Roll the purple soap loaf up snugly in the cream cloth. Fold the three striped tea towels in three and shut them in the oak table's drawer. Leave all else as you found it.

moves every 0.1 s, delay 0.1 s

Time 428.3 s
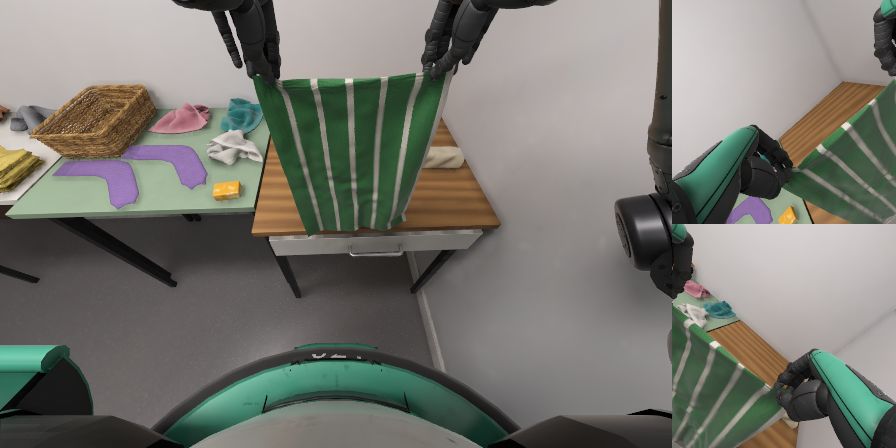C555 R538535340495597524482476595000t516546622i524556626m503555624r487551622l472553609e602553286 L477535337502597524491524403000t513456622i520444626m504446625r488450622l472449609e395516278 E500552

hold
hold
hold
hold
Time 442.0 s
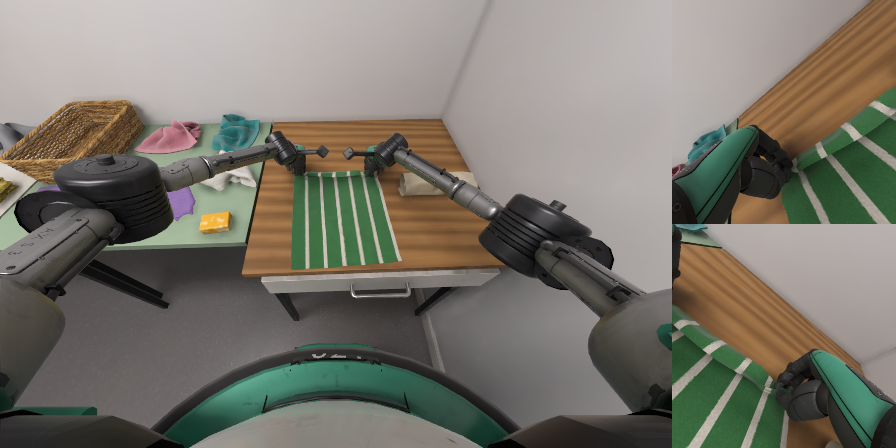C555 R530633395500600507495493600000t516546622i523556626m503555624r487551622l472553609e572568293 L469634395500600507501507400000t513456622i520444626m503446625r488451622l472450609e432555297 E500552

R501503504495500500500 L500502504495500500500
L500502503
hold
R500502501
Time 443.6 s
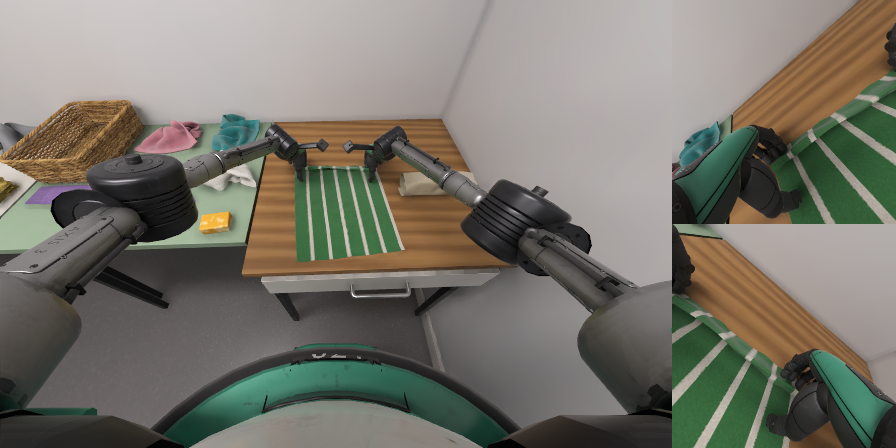C555 R530634397500600500495500600057t515512624i521582625m505586624r488580622l472582609e564565296 L469634397500600500501500400060t515488624i521413624m504413624r488420622l472418609e440556298 E500552

R500500502t500505500m499502501r500499500l500499500 L500500502t501490499m500502501
R500500502t501514499i500495500m499497501 Lt501479497i500508500m500505500
R500500502t502523496i500490499m500493500 L500500501t502471493i500512499m500506499
R500500502t502527493i500486498m500490499r500499500l500499500 L500500502t501478495i500511499m500507499r500503500l500503500
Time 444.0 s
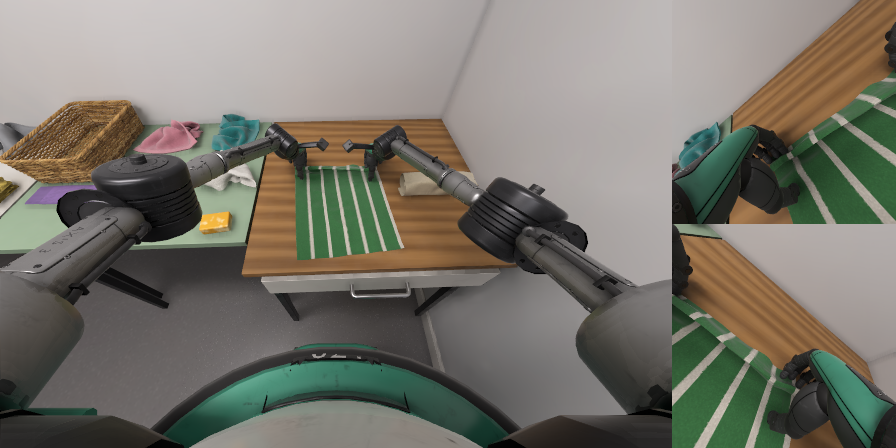C555 R530634397500600500495500600048t515520624i521579625m504587625r487580621l472582609e563564297 L469634397500600500501500400041t516475623i521421625m504416625r488419621l473417609e442556298 E500552

Rt501516496i500490498m500492499r500496500l500495500 Lt500492499m500506500r500506500l500506500
R500500501t500503500i500496500m500494500r500493500l500493500 L500500501t499503502i500502500m500504500r500508500l500508500
R500499501t499494503r500492500l500492500 Lt499507503r500507500l500507500
R500499501t499493503i500501501r500494500 Lt499506503i500499501m500502501r500505500l500505500
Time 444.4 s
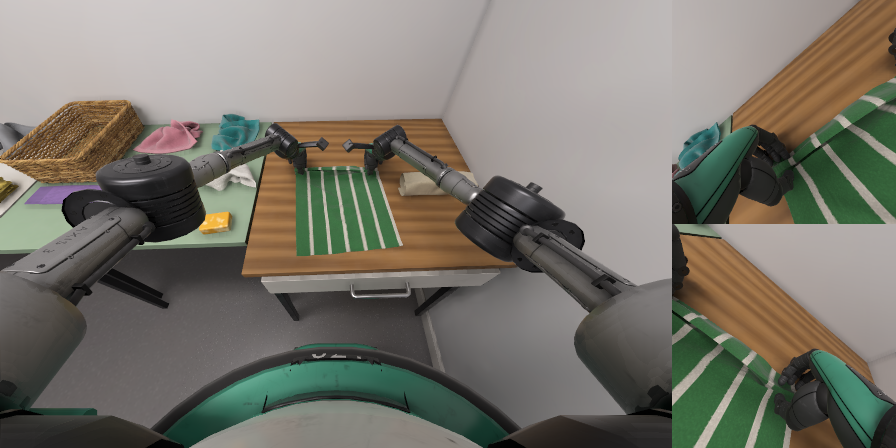C555 R530634398500600500495500600019t516538620i521568624m504577624r487575621l472576609e562564297 L469634398500600500501500400020t516462621i521430624m504423624r488426622l472424609e443556298 E500552

Rt499494503m500498501r500496500l500496500 L500500501t500506502i500498501m500501501
Rt499495502 Lr500502500l500502500
Ri500501500r500498500l500498500 L500500500t500502501m500501500r500502500l500502500
Rm500499500r500498500l500498500 Lt500502501
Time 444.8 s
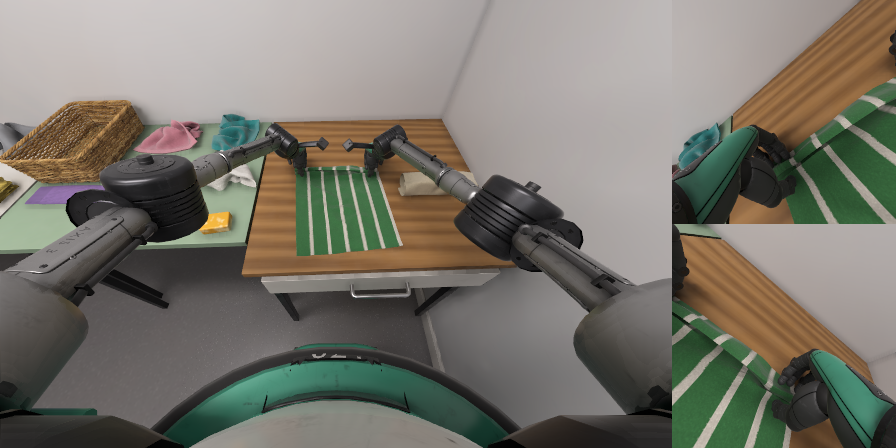C555 R530634398500600500495500600026t515531624i521568625m504575625r487570621l472571609e561564297 L469634398500600501501501400027t516469623i521429625m504425625r488430621l472428609e444556298 E500552

Ri500500501r500498500l500498500
Rt500499500
R500500500 Ll500501500
Rm500499500r500499500l500499500 Lr500501500
hold
Rt500499500 Lt500501500
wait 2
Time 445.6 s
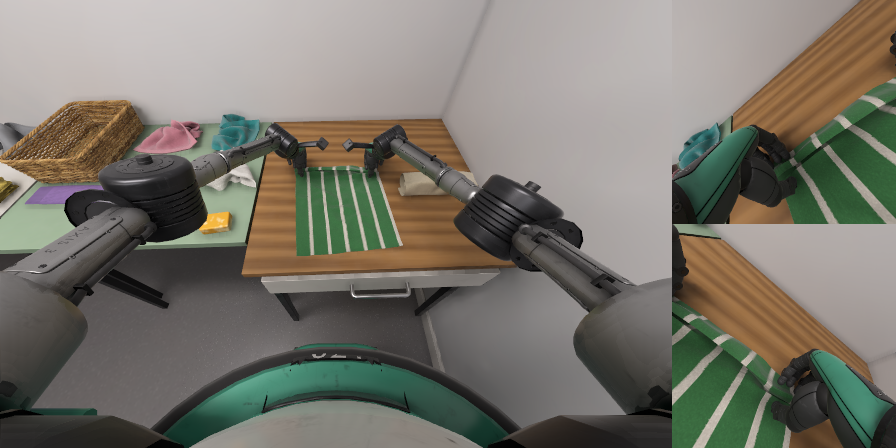C555 R530634398500600500495500600028t515529624i521569626m504574625r487567621l472569609e561563297 L469634398500600501501501400028t515470624i521429625m504425625r488432621l472430609e443556298 E500552

L500500499
R500501499 L500501499
hold
hold
hold
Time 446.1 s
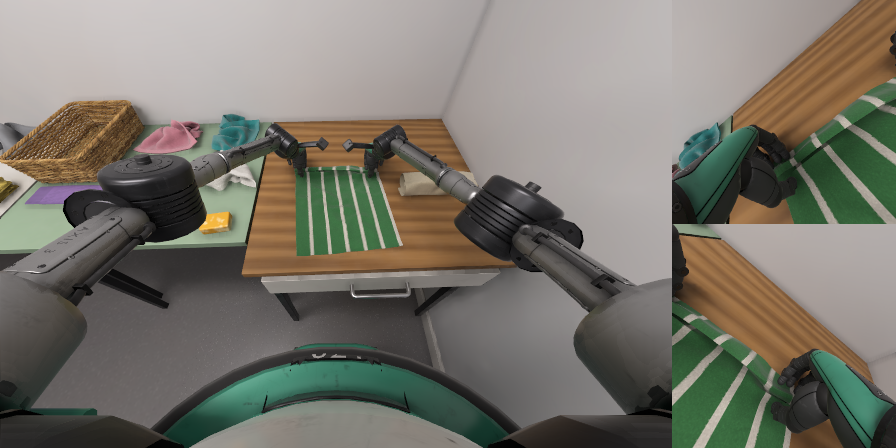C555 R530634398500600500495500600028t515528624i521569626m504574625r487567621l472569609e561564297 L469634398500600501501501400029t515471624i521428625m504425625r488432621l472430609e443556298 E500552

hold
R500498500 L500498499t500499500i500501500
R500494499t500499501m500498500r500501500l500501500 L500494499t500495499i500503500m500502500
R502490499t500497501i500501500m500496500r500502500l500502500 L498490499t500491498i500505499
R503487498500501500500t500496500m500496500r500503500l500503500 L498487498500499500500t500493498m500502500
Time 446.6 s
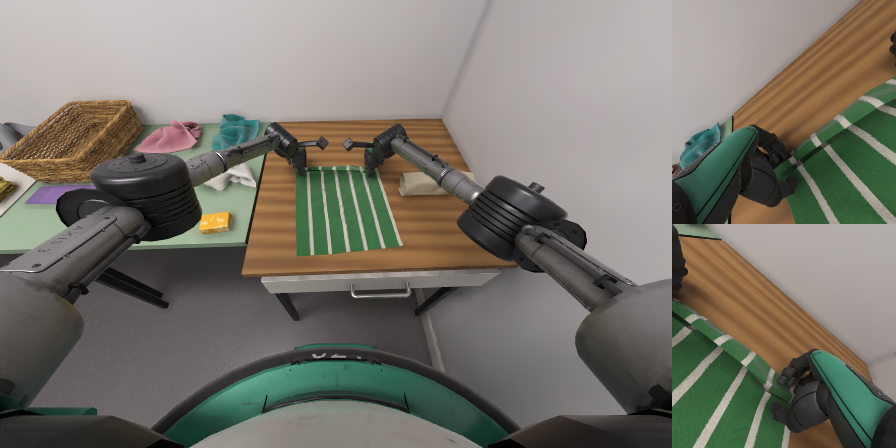C555 R530633398500600500495500600028t515528624i521569626m504573625r487567621l472569609e562564297 L469633397500600500501500400025t515468624i521430625m504426625r488432621l472430609e442556298 E500552

R505486497m500497500 L496486497t500497500i500502500r500501500l500501500
R506486496500502501500 L495486496500499500500t500512502i500498501m500503501r500498500l500498500
R508487496501502501500 L494487496501498500500m500503500
R508488496501502500500e518498498 L494488495501498500500
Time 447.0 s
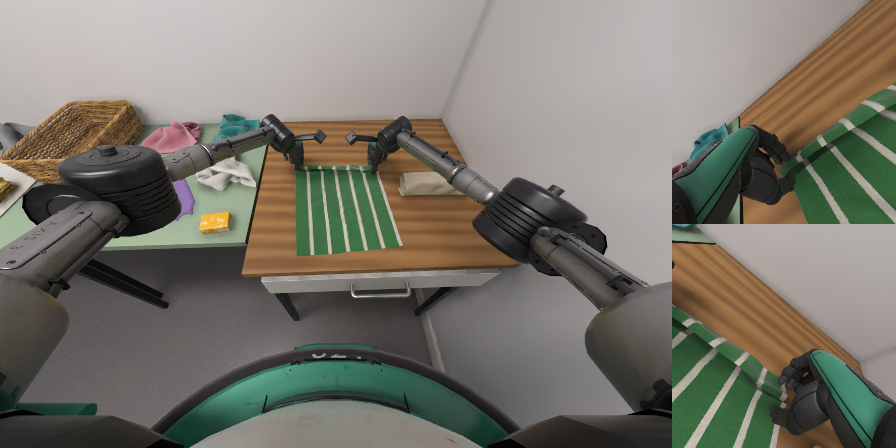C555 R532627397500600501498499600030t515524624i521570626m504570625r487570621l472572609e568564296 L467628396500600501502501400023t515468624i521432625m504429625r488432621l472429609e435553298 E500552

R509490495501502500500 L494489495501497500500m500501500
R510490495501504500500 L493491496501497500500
R512492495500505500500 L493493496501496500500e490493500
R512493495500506500500 L493494496500496500500
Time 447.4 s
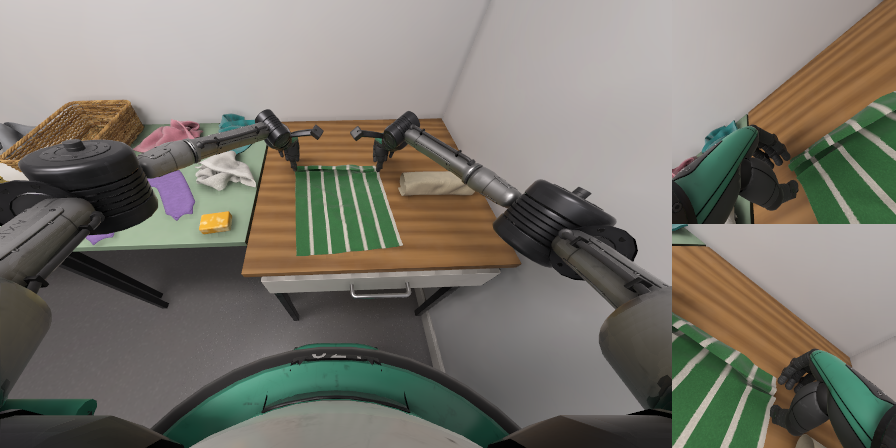C555 R536623395500600503502497600030t515524624i521570626m504570625r487570621l472572609e575564295 L465623395500600503507503400030t515475625i521431625m504430625r488430621l472428609e428551297 E500552

R512494494500506500500 L494495496500495500500
R512494494501506500500 L494495496501495500500
R510494496501505500500 L495496496501496500500
R508496497500504500500 L496497497
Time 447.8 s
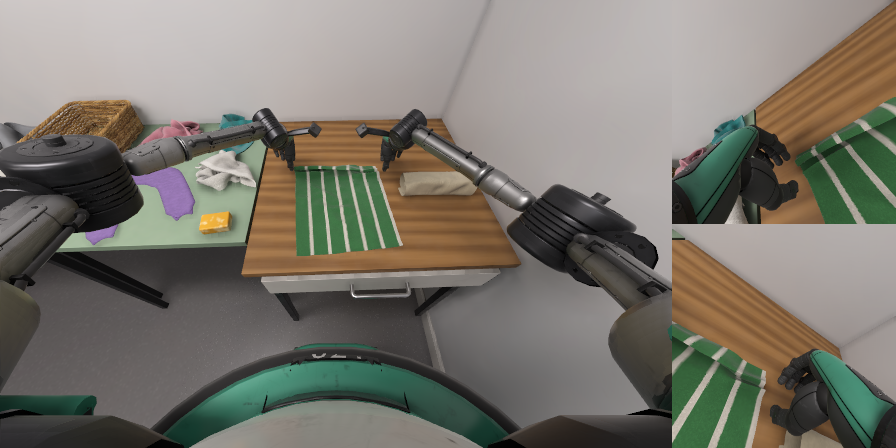C555 R541620393500600504511496599030t515524624i521570626m504570625r487570621l472572609e580564293 L462621393500600504513504401030t515475625i521431625m504430625r488430621l472428609e425549297 E500552

L498499498500499500500
hold
R500499500
hold
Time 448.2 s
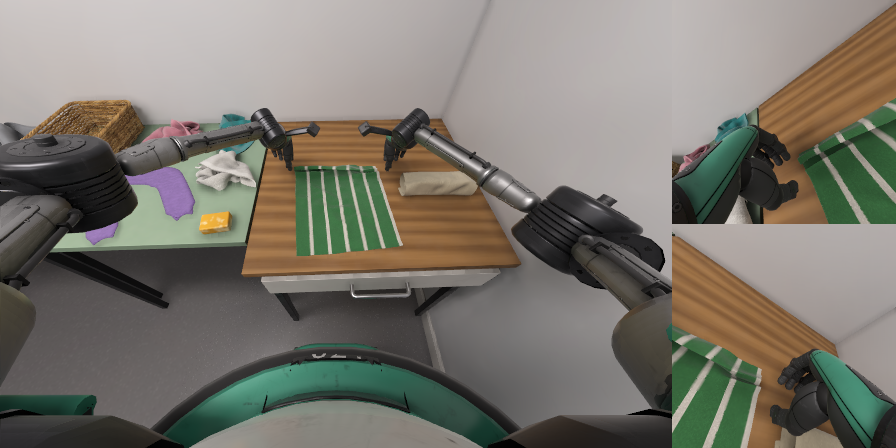C555 R542620393500600503513497599030t515524624i521570626m504570625r487570621l472572609e582564293 L461621392500600504515504401030t515475625i521431625m504430625r488430621l472428609e423548296 E500552

hold
hold
R498500500t500494500i500506500m500506500r500506500l500506500 L502499495500501500500t500495500i500505500m500505500r500505500l500505500
R496500500500499500500t500488500i500511500m500512500r500512500l501509500 L504498489500502500500t500492498i500504499m500502499
R494500499500498500500t500484500i500516500m500516500r500516500l500516500 L507496481500503500500t500498500i500502500m500502500r500501500l500502500
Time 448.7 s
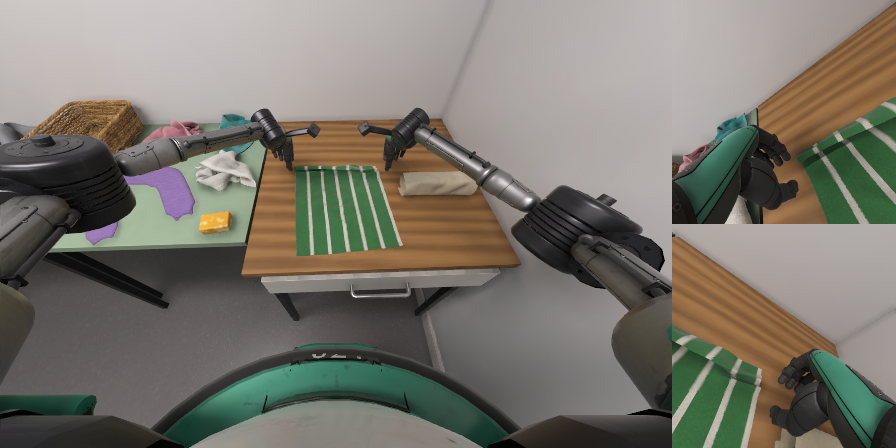C555 R542620393500600503513497599036t515522624i521572626m504572625r487573622l472575609e582564293 L462621391500600504514504401025t515473625i521433626m504433626r488432622l472430609e423548296 E500552

R493499499499498500500t500482500i500517500m500517500r500516500l500515499 L509496476500504500500t500496499i500503499m500502499r500501500l500502500
R491499499499498500500t501482500i500518500m500518500r500517500l500514497 L510496474500505500500t501487496i500507498m500505499r500501500
R491499500499498500500t501482500i500517500m500518500r500518500l500512495 L510496474499505500500t499500500i500501500m499500500e484494494
R491500500499497500500t501485499i500512499m500515500r500516500l500512494 L510497474499504500500t500492498i500504499m500502499
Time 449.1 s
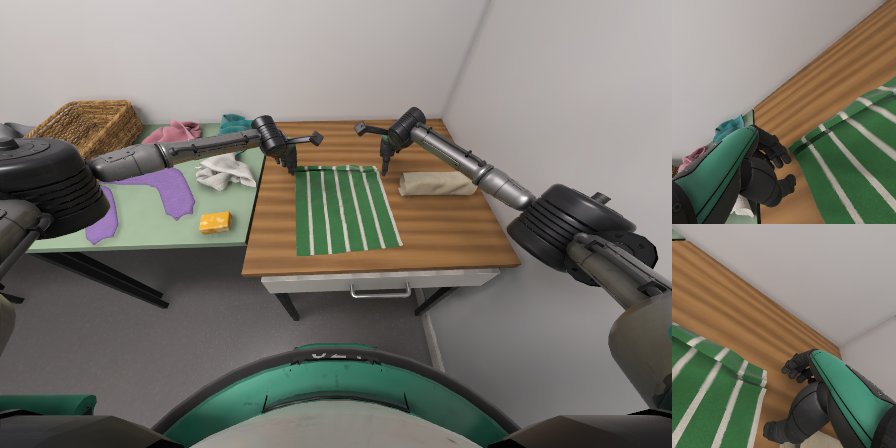C555 R539619392500600502510498599079t515500624i521594626m504594625r487594622l472593608e580564293 L466620382500600504508504400011t516464622i521439624m504436624r488435621l472433609e416547293 E500552

R491500500i500508499l500508496 L511497475499504500500t499508503i500497502m500499501
R490500500500498500500t500496499i500504499 L514499476499504500500t500498500i500501500m500501500
R489501499500498500500l500501500 L516500477500503500500t500507502i500497501m500500501
R489501499499497500500 L517501477500503500500
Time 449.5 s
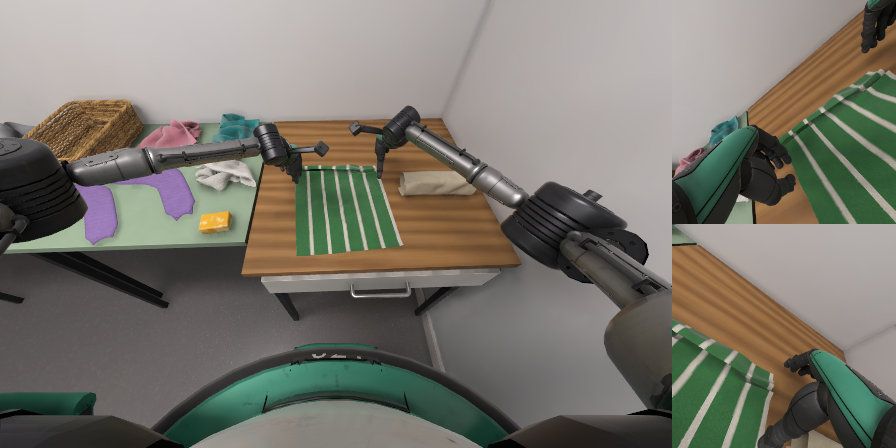C555 R535619392500600501507499600096t515488623i521605625m504606625r487606622l472603603e578564294 L471619372500600503503503400014t515466624i521438625m504436625r488435621l472434609e411546291 E500552

R489501500l500501500 L516501477499503500500
R489501500499498500500l500501499 L516501477
R488501500499498500500 L517501477499502500500e501499501
R489501500499497500500 L517502477499503500500
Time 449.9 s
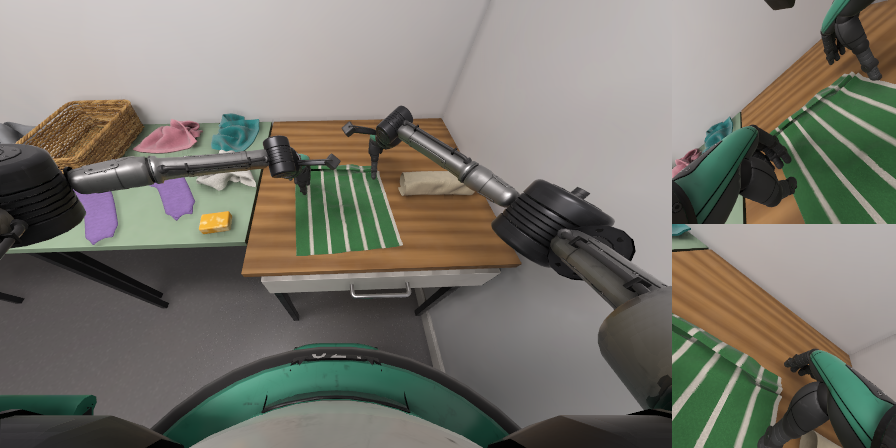C555 R530620392500600500503500600096t515488623i521606624m504606625r487607622l473602603e575564295 L478619362500600503500503400019t515470624i521436625m504436625r488435621l472434609e410547290 E500552

R489501500 L517501477499503500500
R489501500499498500500 L516501477499503500500
R489501500499498500500 L517501478500503500500
R487502501499498500500 L519504480
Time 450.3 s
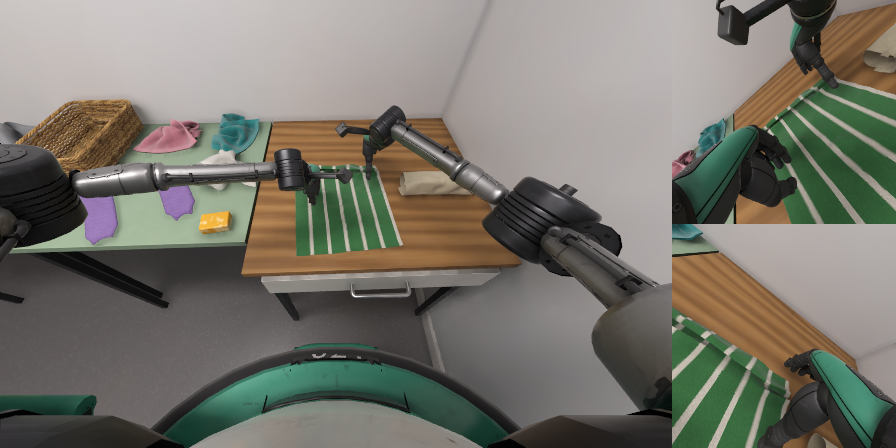C555 R526621392500600498500502600096t515488623i521606624m504606625r487607622l473601604e571563296 L485619353500600502495502400019t515470624i521436625m504436625r488435621l472434609e411547290 E500552

R487503501499498500500 L521505481499502500500
R487503501 L522506483e513503506
R487504501499499500500 L522506484499501500500
R486504501499499500500 L522506484
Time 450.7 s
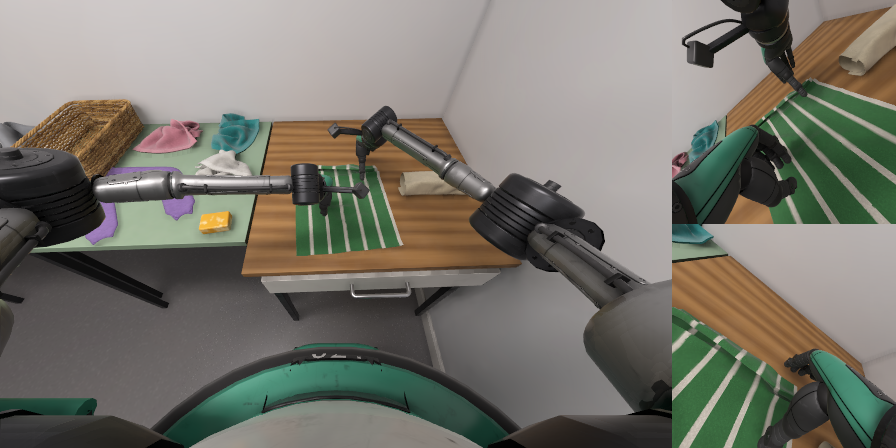C555 R521622392500600497498503600096t515488623i521606624m504606625r487607622l473601604e567563297 L494622346500600501493501400019t515470624i521436625m504436625r488435621l472434609e414550292 E500552

R487504501499499500500 L522506483499501500500
R487503501499499500500 L522506483499502500500
R487504501499499500500 L522507484
R490509501 L518513487
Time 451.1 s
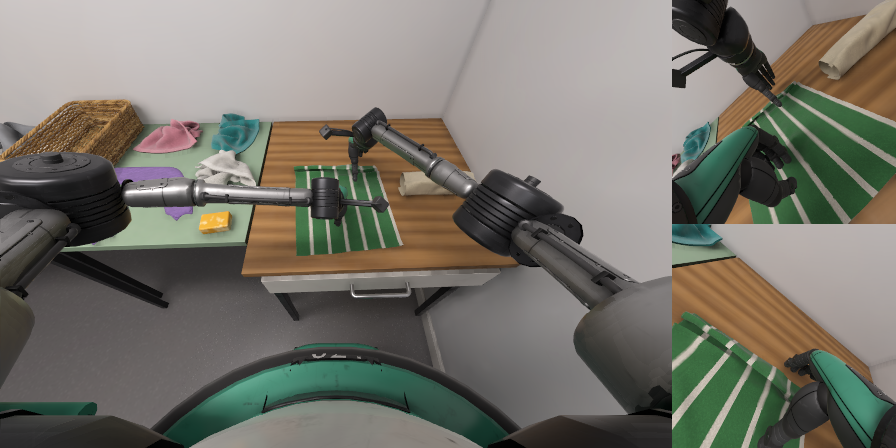C555 R515624393500600495496505600096t515488623i521606624m504606625r487607622l473601604e560562298 L503624339500600500491500400019t515470624i521436625m504436625r488435621l472434609e420552294 E500552

R493513500 L514518491
R495514500499500500500 L510518495e512508501
R497511500 L507514497
L503507499
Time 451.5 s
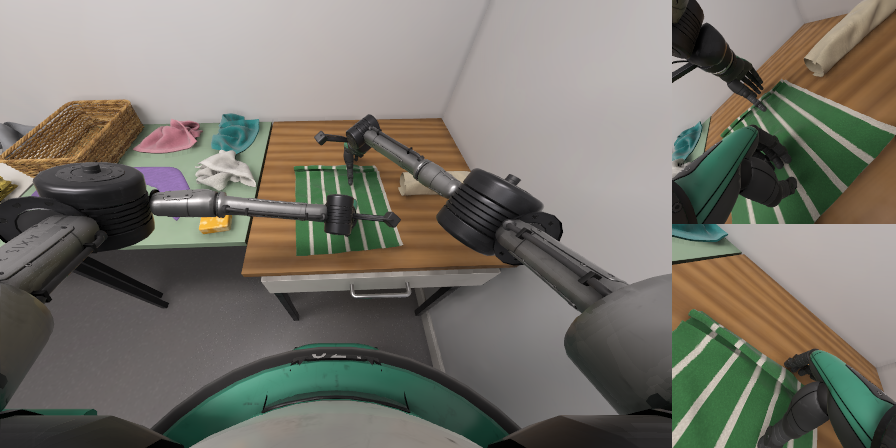C555 R512629393500600494496506600096t515488623i521606624m504606625r487607622l473601604e554561298 L509631336500600500491500400019t515470624i521436625m504436625r488435621l472434609e426557294 E500552

hold
hold
R500500500
hold
hold
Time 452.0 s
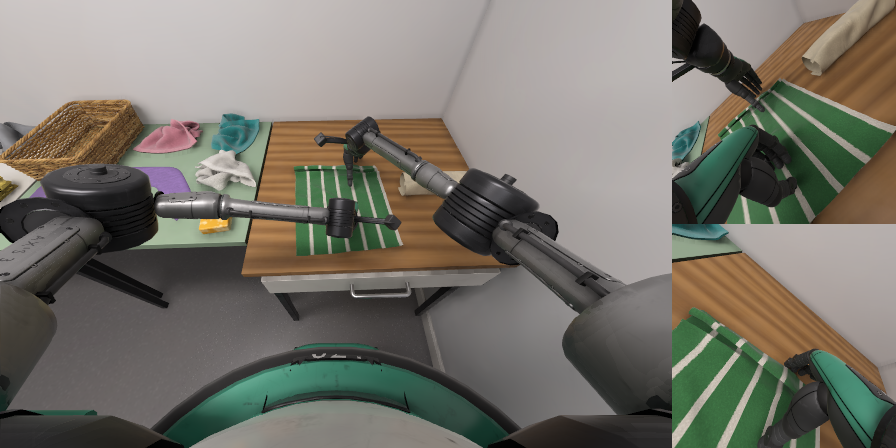C555 R512630393500600494496506600096t515488623i521606624m504606625r487607622l473601604e552561298 L509632336500600500491500400019t515470624i521436625m504436625r488435621l472434609e427557294 E500552

hold
hold
R500502499 L500501500
R500504499 L500502500
R500505499 L501503500
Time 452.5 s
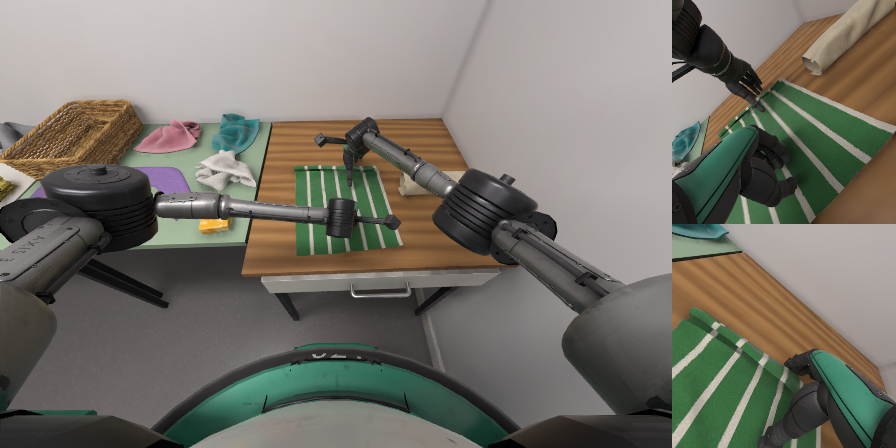C555 R512630393500600494496506600096t515488623i521606624m504606625r487607622l473601604e552561298 L509633336500600500491500400019t515470624i521436625m504436625r488435621l472434609e427557294 E500552

R500504499 L501503500
R500503499
hold
hold
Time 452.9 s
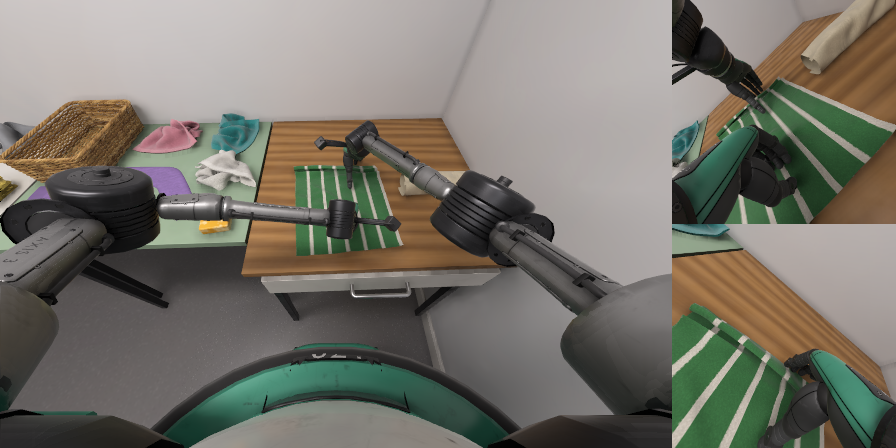C555 R512632392500600494496506600096t515488623i521606624m504606625r487607622l473601604e551562297 L510634336500600500491500400019t515470624i521436625m504436625r488435621l472434609e428558294 E500552

hold
R500501500 L499501500
R500503500 L499502500
hold
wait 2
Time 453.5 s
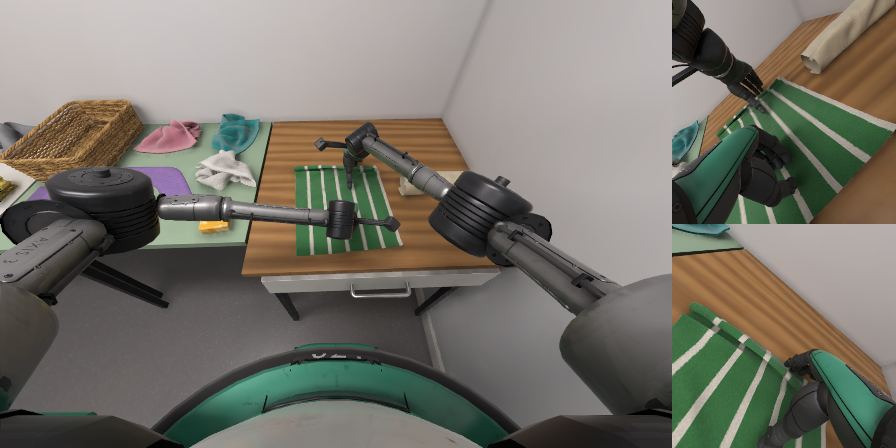C555 R512633392500600494496506600096t515488623i521606624m504606625r487607622l473601604e551562297 L509634336500600500491500400019t515470624i521436625m504436625r488435621l472434609e428558294 E500552

R500501500 L500501500
R500502500m500501500 L500502500
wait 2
R500502500
hold
R500502500
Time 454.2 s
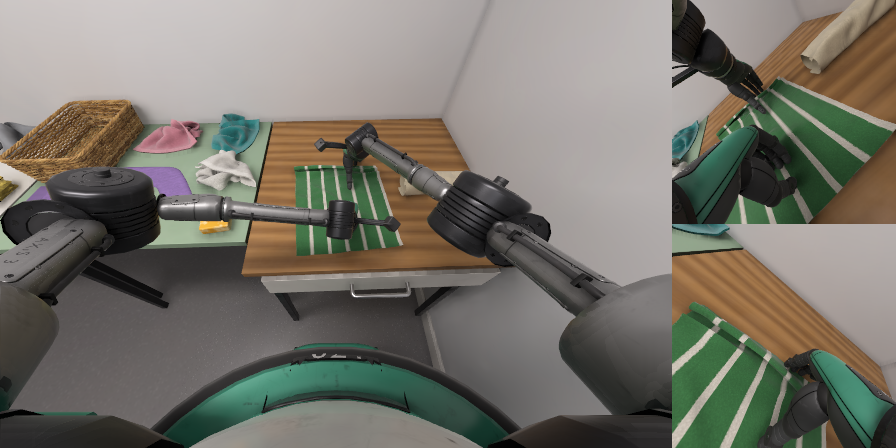C555 R512633393500600495496506600096t515488623i521606624m504606625r487607622l473601604e550562298 L510634336500600500491500400019t515470624i521436625m504436625r488435621l472434609e428558294 E500552

Lt499501500
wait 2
L500502499m500499500
L499502496
L499502494500501500500
L499502492t500502500
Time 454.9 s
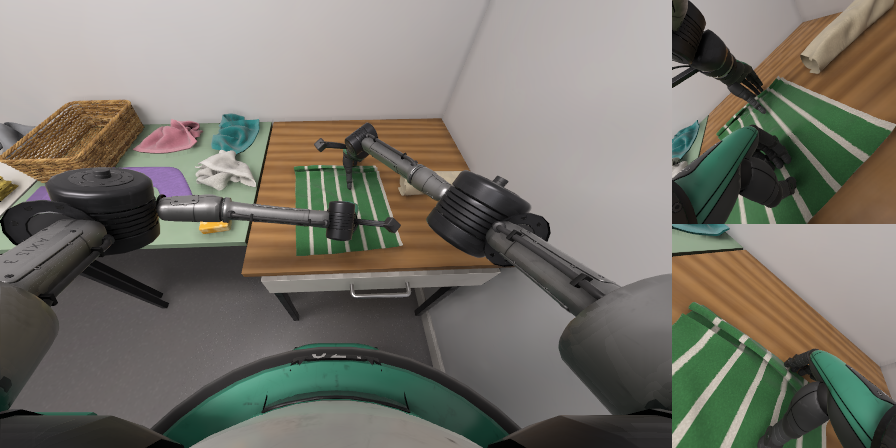C555 R512633393500600495496505600096t515488623i521606624m504606625r487607622l473601604e550562298 L509634335500600500491500400019t514470624i521436625m504435625r488435621l472434609e427559294 E500552

Rm501502500 L499502491
L499502490
L499502490m500501500
L499502490500501501500
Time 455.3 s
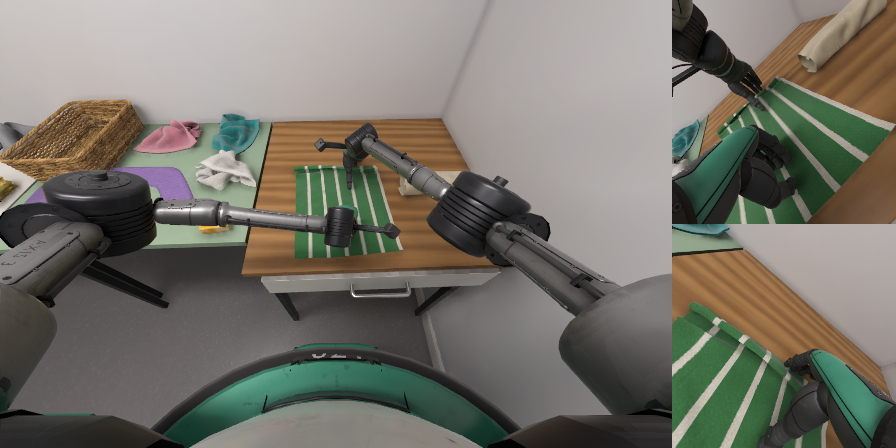C555 R512633393500600495496505600096t515488623i521606624m504607625r487607622l473601604e550562298 L509634332500600500490500401020t514471624i521435625m504435625r488435621l472434609e426559294 E500552

L499502490t501498500i500502500r500504500l500504500
L499502490499501500500t501492498i500505499m500502499r500505500l500505500
L498502491t502487497i500507498m500503499r500505500e497498500
L498502491499501500500t501491497l501503500
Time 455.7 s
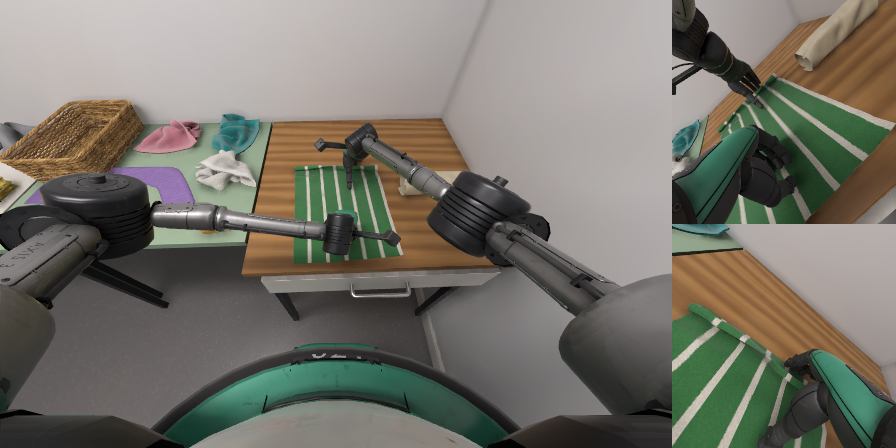C555 R512633393500600495496505600096t515488623i521606624m504607625r487607622l473601604e550562298 L509634328500600500489500401014t515466623i521438625m504437625r488439622l472437609e425560293 E500552

L499501491t500498500i500502500r500502500
Rm500500501 L499500491500501500500t499510503i500494502m500497501r500495500l500495500
L499500491t499511503i500492502l500494500
L499501491i500493501m500497501
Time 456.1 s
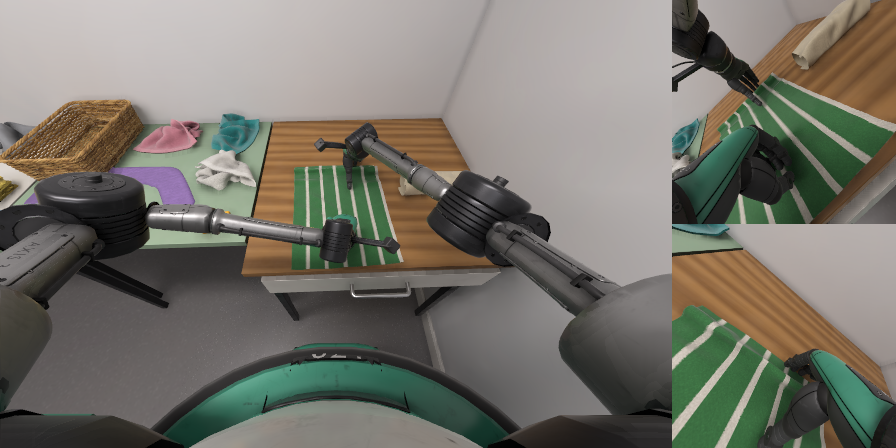C555 R512633393500600495496505600096t515488623i521606624m504607625r487607622l473601604e550562298 L508634324500600500488500401012t515465623i521439625m504437625r488439621l472437609e424559293 E500552

L499502493i500495501
L499502495
Li500500501
L500502498i500502500
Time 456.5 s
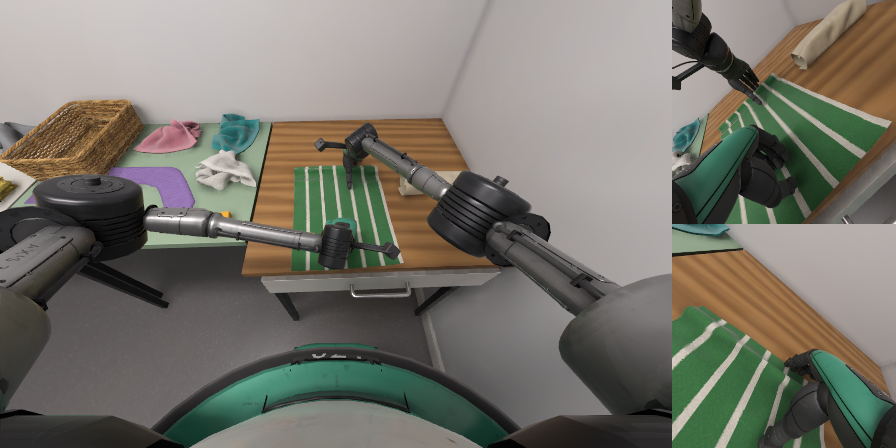C555 R512633393500600495496505600096t515488623i521606624m504607626r487607622l473601604e550562298 L508634322500600501488501401022t515470624i521432626m504435625r488436622l472433609e423560292 E500552

Li500503499
Rm500500499 Li500504499
Li500503499
Li500503499
hold
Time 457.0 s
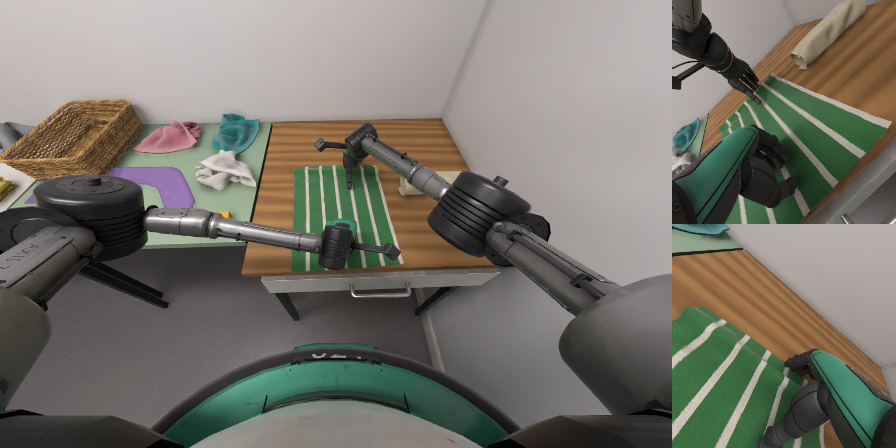C555 R512633393501600495496505600096t515488623i521606624m504607625r487607622l473601604e550562298 L508634322500600500488501401020t515470624i521435626m504435625r488435622l472433609e423560292 E500552

Rm500499501 L499502498
L499502496500501500500t500501501
L499502494m500501500
L499502493i500499501
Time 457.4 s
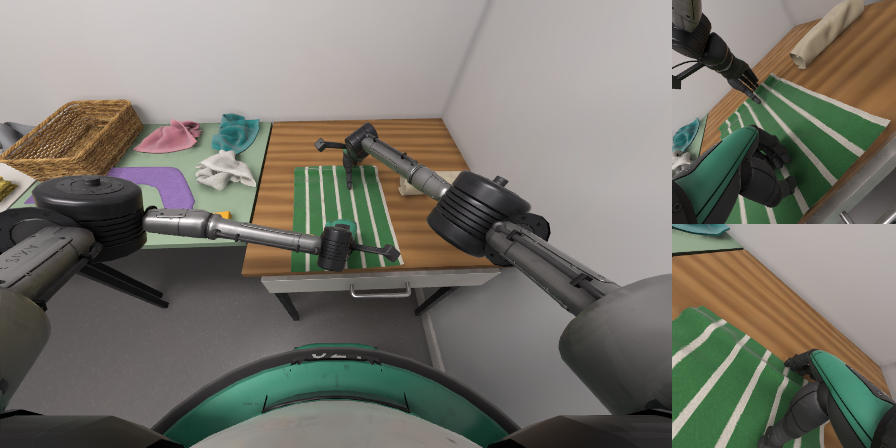C555 R512633393500600495496505600096t515488623i521606624m504607625r487607622l473601604e550562298 L508634321500600500487501401018t515469624i521436625m504435625r488435622l472433609e423560292 E500552

L499502493t500503501
L499502493t500504501
L499502493499501500500t500505501
Rm500499501 L499502493
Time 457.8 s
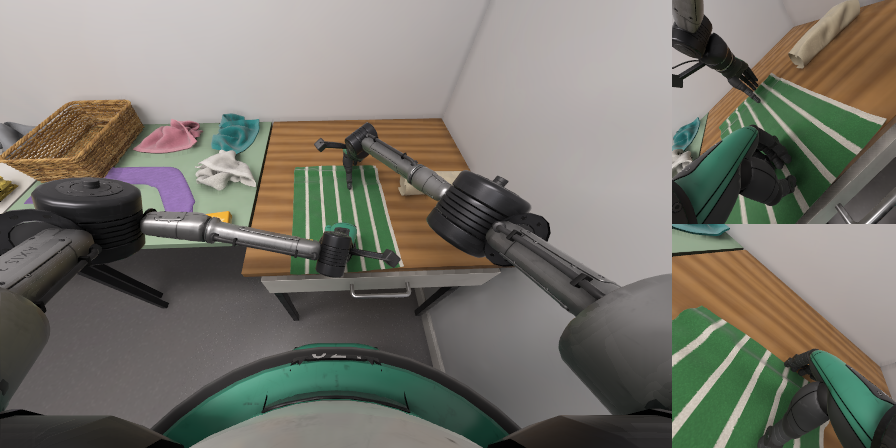C555 R512633393500600495496505600096t515488623i521606624m504607625r487607622l473601604e550562298 L508634318500600500487501401017t515468624i521435626m504436625r488435622l472433609e423560292 E500552

L499502492t500505501
L499502493500501501500i500500499
L499502494t500505500
hold
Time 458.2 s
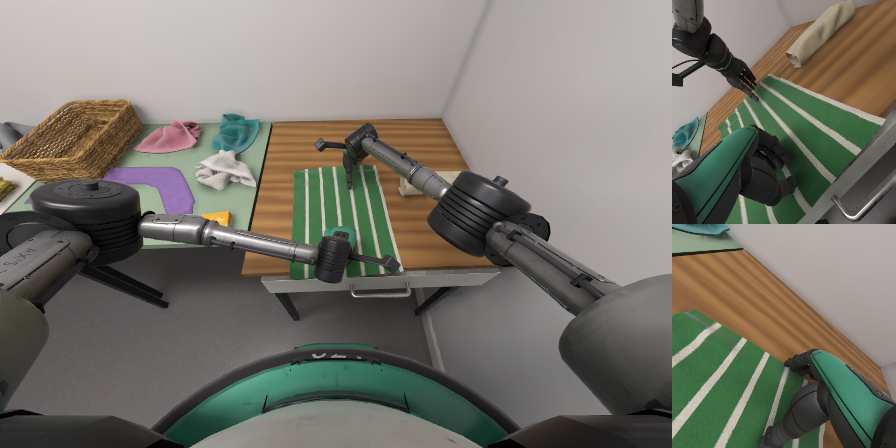C555 R512633393500600495496505600096t515488623i521606624m504607625r487607622l473601604e550562298 L508634315500600500485500401018t515469624i521436625m504436625r488435622l472433609e422561291 E500552

hold
Lt499505501i500500501m500499500
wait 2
Lt500502501
hold
Lt500501501
Lt500501500
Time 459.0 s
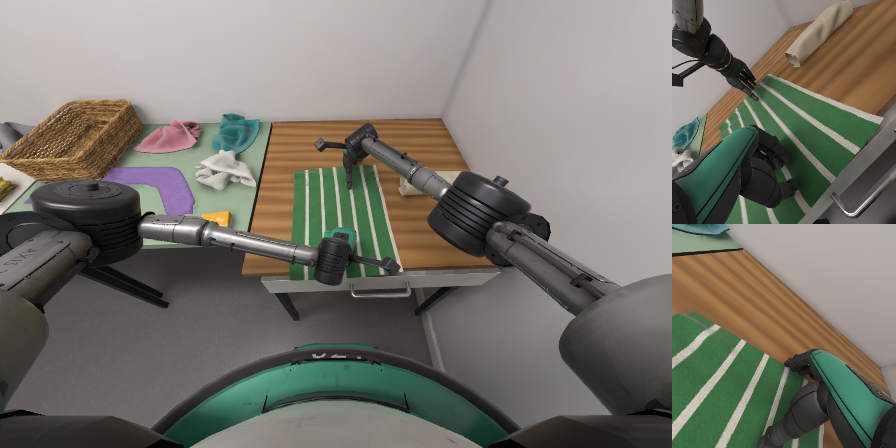C555 R512633393500600495496505600096t515488623i521606624m504606625r487607622l473601604e550562298 L508634315500600500485500401021t515472625i521436626m504435625r488435622l472433609e422561291 E500552

hold
L500502500t501500500
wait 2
Rm500499500 Lt500499500i500499499
hold
R501499499t500505501i500495501m500494500r500495500l499494503 L499499500t500505500i500494499m500495500r500494500l500495500e500496501
R501493498501500500500t500511501i500489501m500489500r500489500l499490505 L499494501t501512499i500489500m500489500r500489500l500489500e498494502
R504487497502500500500t500512501i500488501m500488500r500489500l500489505 L494488503t501517499i500488500m500488500r500488500l500488500e493492501
R510485495503500500500t500513500i500488500m500488500r500489500l500488502e533506498 L486485504501499500500t500509500i500492501e485490498
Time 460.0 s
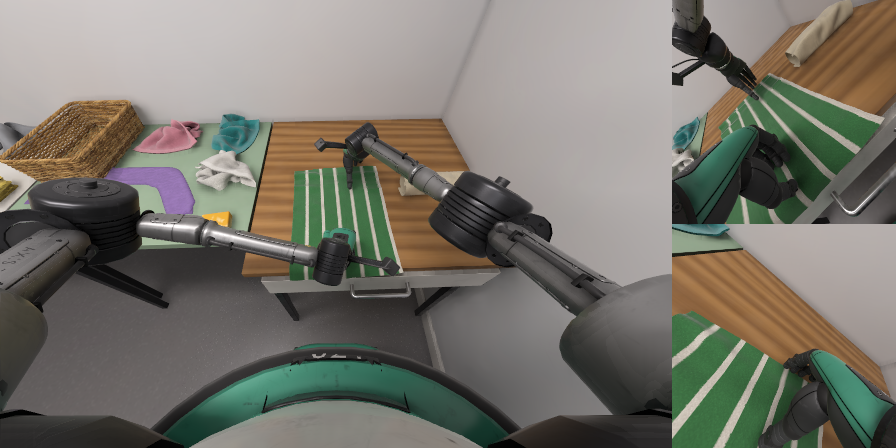C555 R512632393500600495496505600092t515493624i521600625m504601625r487601622l473595607e552562297 L507633314500600500485500401030t515476625i521430625m504431625r488430622l472429609e422560291 E500552

R515485494504500501500t499512500i500489500m500488500r500489500l500488501e535504497 L479484506t500503500e478487495
R516487493504500501500t499513500i500489500m500488500r500489500l500490500e534504495 L475485508502499499500t500498500e475487492
R517488493504500500500t500513500i500489500m500488500r500489500l500490500 L473487508t500498500e473487490
R517489494503499500500t500511500i500489500m500488500r500488500l500491500 L473488508502499500500e474487490
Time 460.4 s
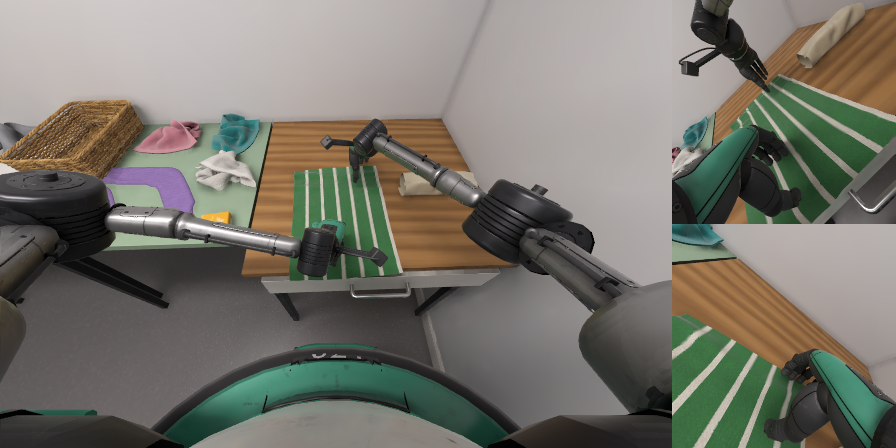C555 R517626391500600501496499600062t515508624i521585626m504586625r487587622l473580609e566565296 L500627317500600501486502401047t515485624i521422626m504423625r488423622l472421609e414555289 E500552

R517490493503499500500t500510500i500488500m500488500r500488500l500496500 L474488511
R516492491504500500500t500509500i500494500m500490500r500489500l500497500 L476490515
R515493488504500500500t500502500i500494500m500495500r500494500 L477492518500499500500
R515494486504500501500t500503500m500497500r500496500 L478493520500498500500
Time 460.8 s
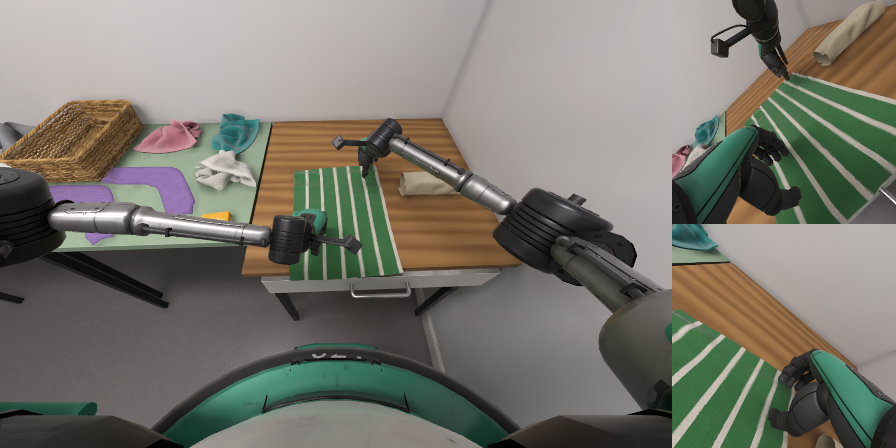C555 R524622388500600506495494600035t515521624i521572626m504571625r487573622l473573610e577566293 L489622321501600503487503401046t515484624i521422626m504423625r488423622l472421609e404550285 E500552

R515494486504500501500 L478494521
R514495486504500500500t501512497i500494498m500496499 L478494521500499500500
R513495487504500500500t500502500i500498500m500499500 L480494522500498500500e491488495
R511496487503500500500i500501500 L483494524e495490498
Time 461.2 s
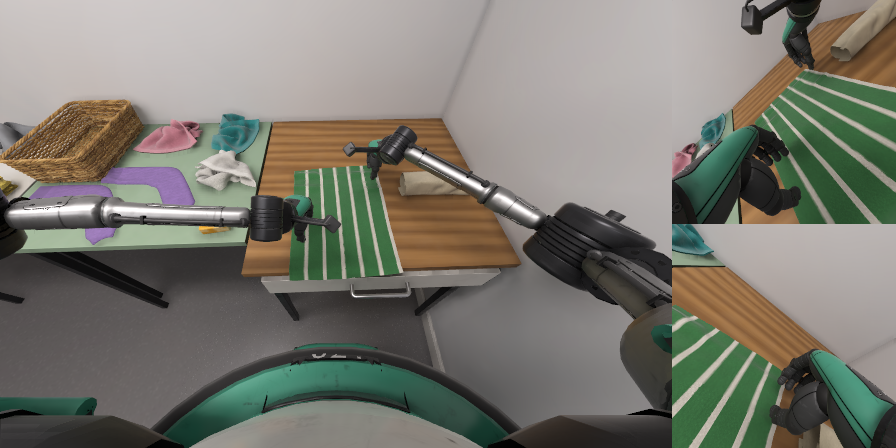C555 R530619383499599513495487599027t515525624i521568625m504568625r487569622l473571610e588568288 L480620329501600503489503401046t515484624i521422626m504423625r488423622l472421609e398547281 E500552

R508497487503500500500i500503501 L488496526e500494501
R504499487502500500500m500501500 L493498528499499500500e505497505
R502499488502500500500 L497499530
R501501488502500500500 L499499531499498500500
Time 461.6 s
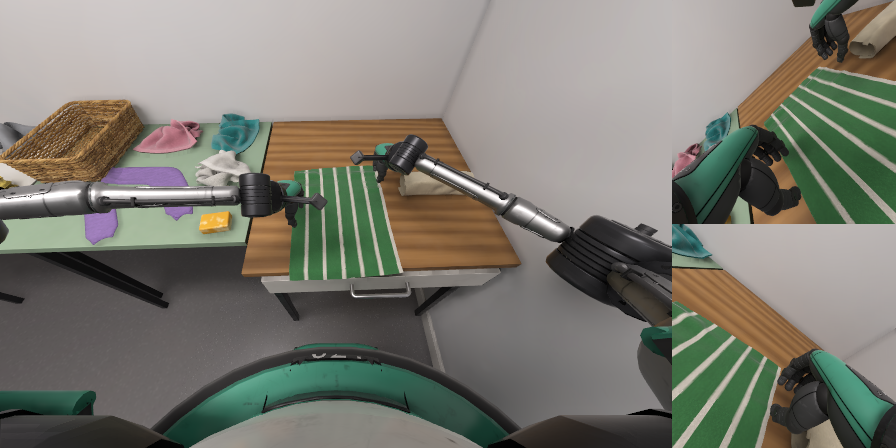C555 R534618378499598517496483598027t515526624i521568625m504568625r487569622l473571610e594569283 L474618340501600503491503400046t515484624i521422626m504423625r488423622l472421609e397543281 E500552

R500501488502500500500 L499499531
R501500488502500500500 L499498531500499500500
R501500488503500500500 L498499531500499501500
R501500488 L498499531e514497511
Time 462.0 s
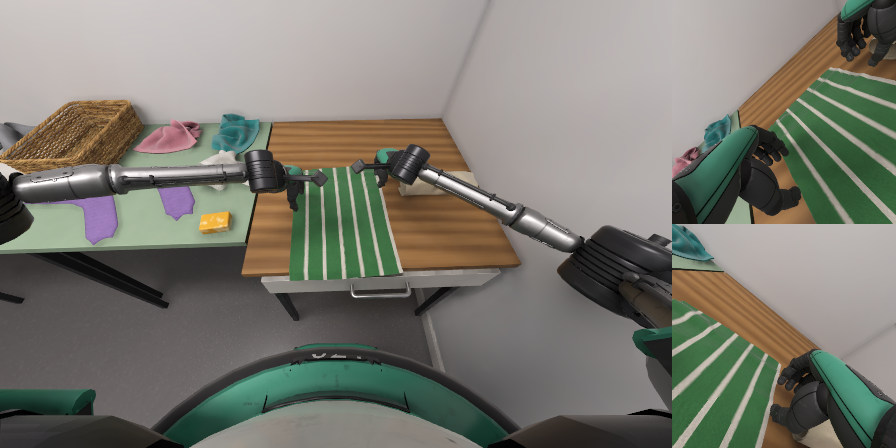C555 R534618373499598520496480598028t515525624i521569626m504568625r487569622l473571610e598570280 L473618353500600501493501400046t515484624i521422626m504423625r488423622l472421609e402543285 E500552

R501500488502500501500 L499499531500499500500e515497512
R501500489502500500500 L499498531499498500500e516499511
R501500490502500500500 L499499527e514500509
R500499492502500500500 L499498522
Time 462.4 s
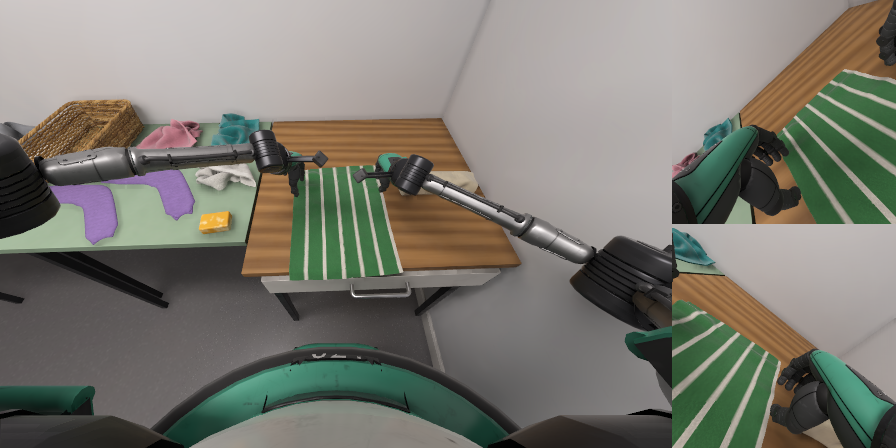C555 R535618368499597524496476597028t515525624i521569626m504568625r487569622l473571610e601570276 L472618365500600500495500400046t515484624i521422626m504423625r488423622l472421609e408543290 E500552

R500500494 L499500513
hold
L499499501
hold
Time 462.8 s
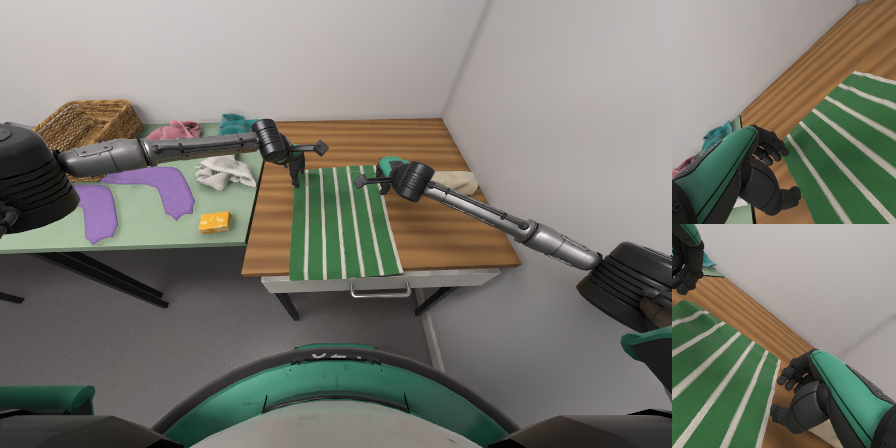C555 R535618366499597526496474597028t515525624i521569626m504568625r487569622l473571610e602571275 L472618372500600500495500400046t515484624i521422626m504423625r488423622l472421609e411543292 E500552

L500500500
hold
Re494513492
Re489524486
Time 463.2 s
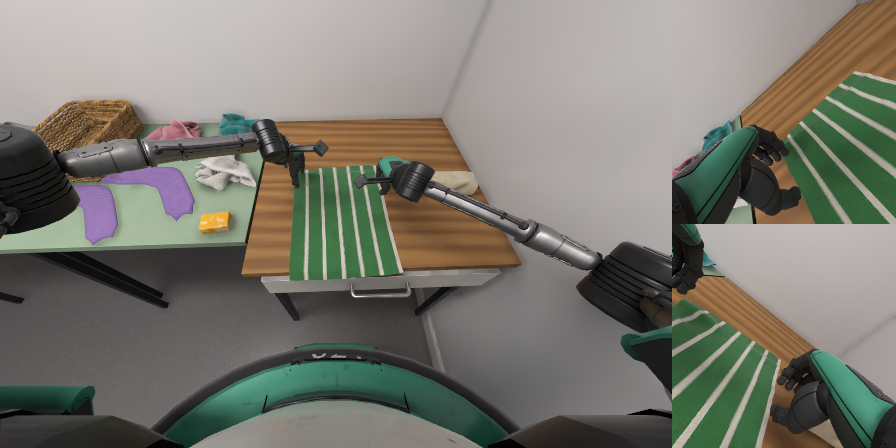C555 R535618366499597526496474597028t515525624i521569626m504568625r487569622l473571610e602571275 L472618372500600500495500400046t515484624i521422626m504423625r488423622l472421609e411543292 E500552

Re485528483
R500499500501500500500e483527484
Re481526484
Re478525484
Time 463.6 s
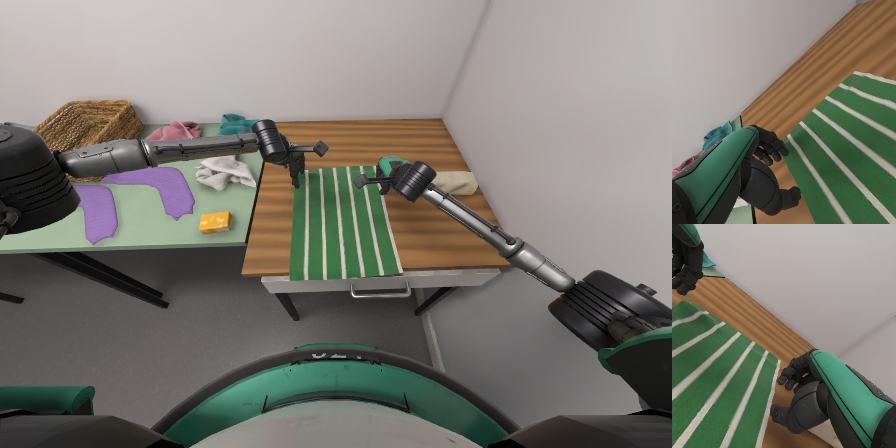C555 R535618366499597526496474597028t515525624i521569626m504568625r487569622l473571610e597581269 L472618372500600500495500400046t515484624i521422626m504423625r488423622l472421609e411543292 E500552

R501500500e477522485
Re485513491
hold
hold
